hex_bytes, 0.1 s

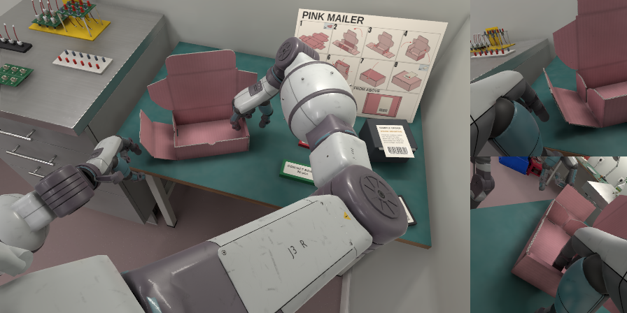R 45 693 608, 2 100 8, -99 3 -12, 34, tips 21 20 154, 21 96 154, 9 54 92. L -273 697 469, 36 89 29, 25 21 -94, 35, tips 22 -20 153, 21 -96 155, 9 -54 93. Base. Camera 740, 0 82 58, 100 0 0

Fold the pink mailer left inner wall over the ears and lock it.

800800800800800800B4B8008008008008008007F780380C8067FE7F5800800800B53800800800800800800800800800800800800
